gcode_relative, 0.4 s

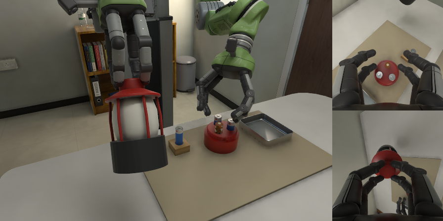R 637 -264 238, 53 -10 -85, -85 3 -53, 10, tips 20 -12 144, 18 14 145, -18 14 145, -18 -16 145. L 608 -59 112, 43 -53 -73, -78 -62 -1, 59, tips 18 42 146, 18 -34 146, -18 -34 146, -18 33 146. Base. Camera 966 -344 372, -80 34 -50, 40 92 -2

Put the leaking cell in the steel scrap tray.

T1 G91 G1 X0.0 Y0.0 Z0.0 A0.0 B0.0 C0.0 S0.0
T2 G91 G1 X3.9 Y-5.6 Z1.6 A2.8 B2.6 C-3.4 S38.7
T2 M100 (thumb) 0.0 -11.8 0.0
T2 M100 (index) 0.0 0.9 1.1
T2 M100 (middle) 0.0 2.0 0.1
T2 M100 (ring) 0.0 -0.5 1.1
